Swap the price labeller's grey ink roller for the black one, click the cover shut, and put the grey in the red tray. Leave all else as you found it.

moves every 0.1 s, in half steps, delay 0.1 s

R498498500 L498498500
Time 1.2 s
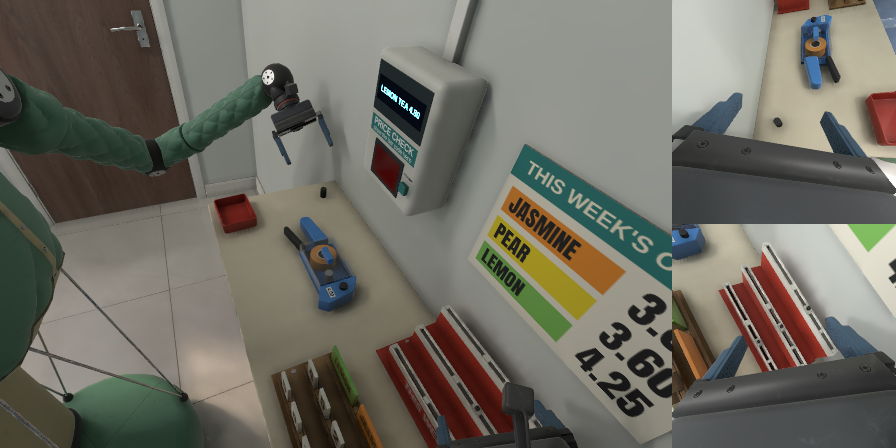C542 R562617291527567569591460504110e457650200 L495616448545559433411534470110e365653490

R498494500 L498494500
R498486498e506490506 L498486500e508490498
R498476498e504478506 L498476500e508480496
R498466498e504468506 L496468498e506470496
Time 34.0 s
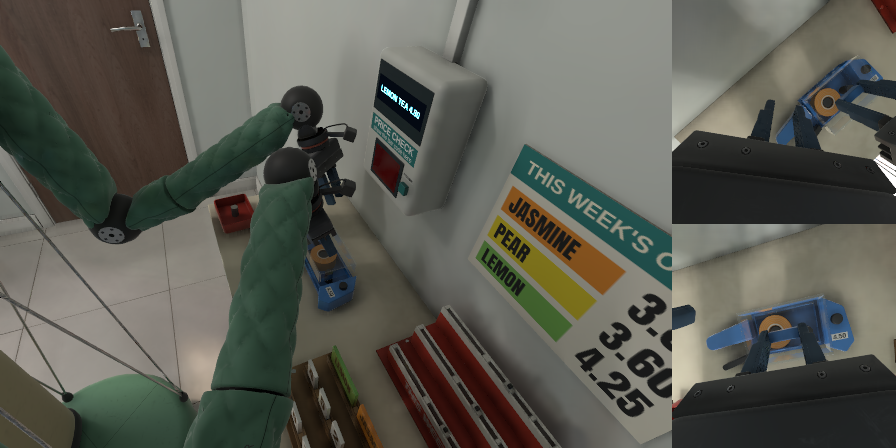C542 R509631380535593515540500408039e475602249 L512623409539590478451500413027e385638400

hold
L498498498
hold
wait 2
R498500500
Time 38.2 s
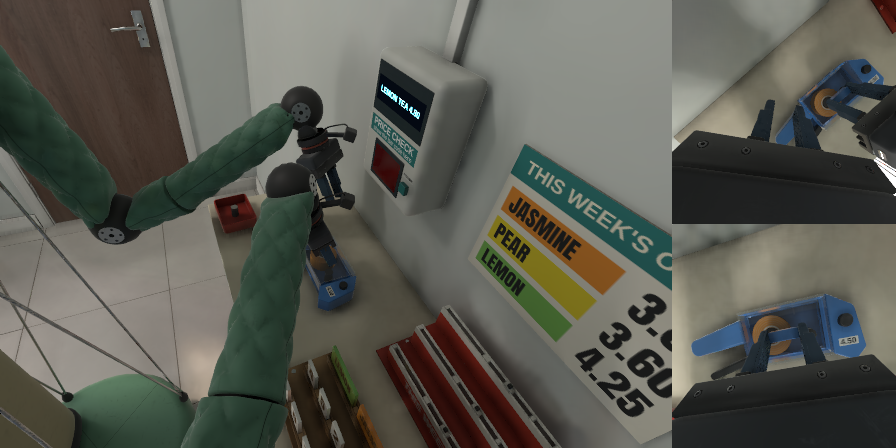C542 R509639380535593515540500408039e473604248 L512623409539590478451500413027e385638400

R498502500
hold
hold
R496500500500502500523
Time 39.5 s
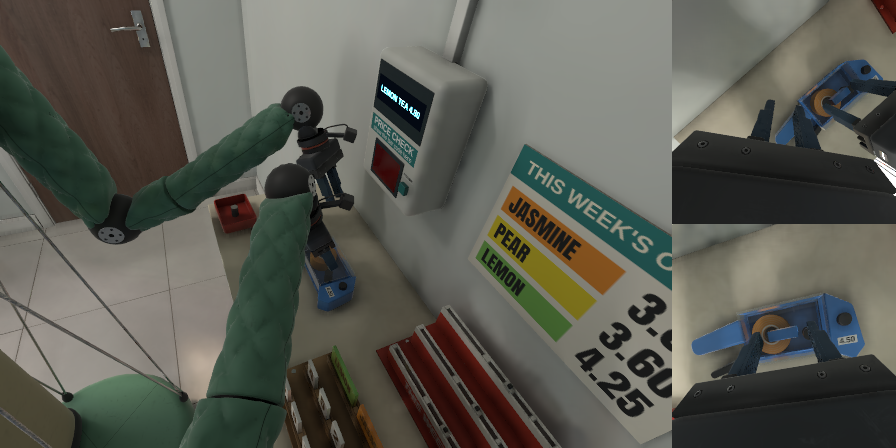C542 R509638379535593515539500408062e473604248 L512623409539590478451500413027e385638400

R474442480e514482488
R464438469e532458472
R457440459e531456462
R455442453e515472462
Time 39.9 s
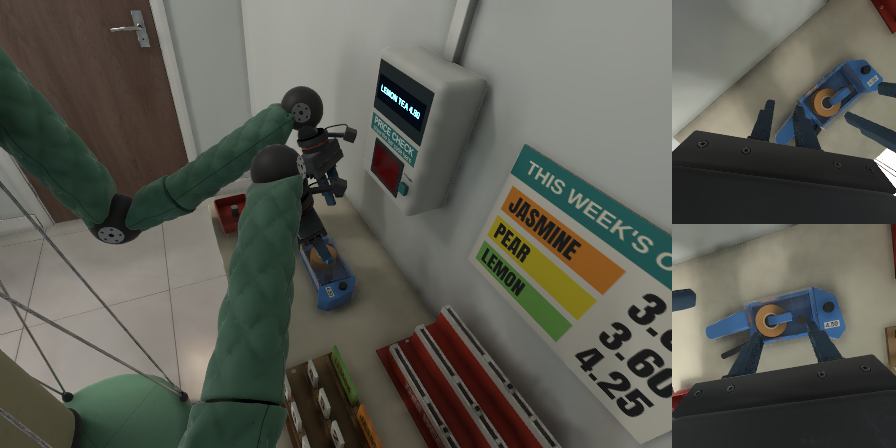C542 R503626375535592515539500408062e477599244 L512623409539590478451500413027e385638400

R457450457e516470466
R466458468e528456470
R478472480e520466480
R488486492
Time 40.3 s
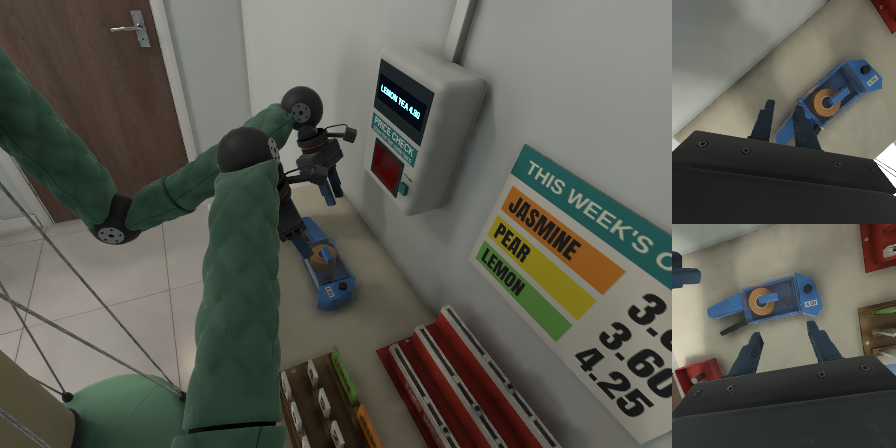C542 R495616366535592515539500408062e481591236 L512623409539590478451500413027e385638400

hold
hold
hold
hold
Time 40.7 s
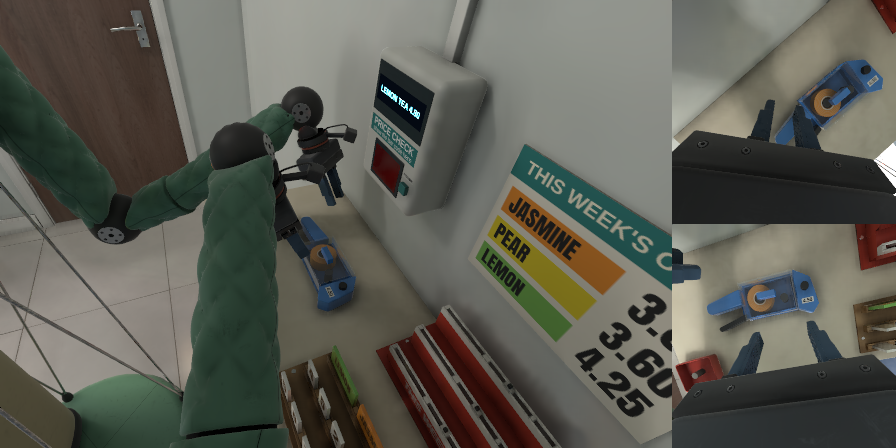C542 R494614365535592515539500408062e482590235 L513623409539590478451500413027e385638400

hold
hold
hold
hold
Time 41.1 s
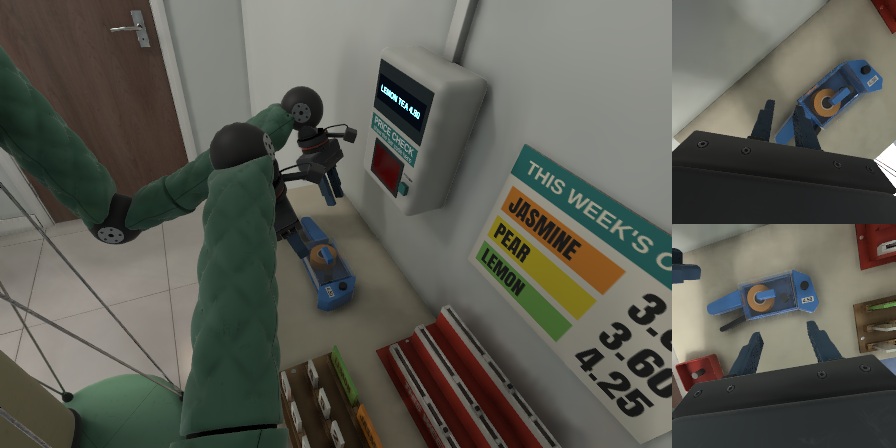C542 R494614365535593515539500408062e482590235 L512623409539590478451500413027e385638400

hold
hold
hold
hold
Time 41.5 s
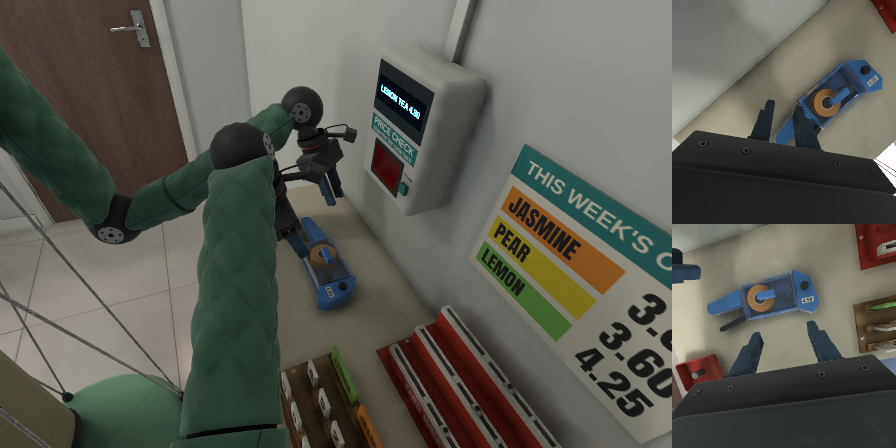C542 R494614365535593515539500408062e482590235 L512623409539590478451500413027e385638400

done
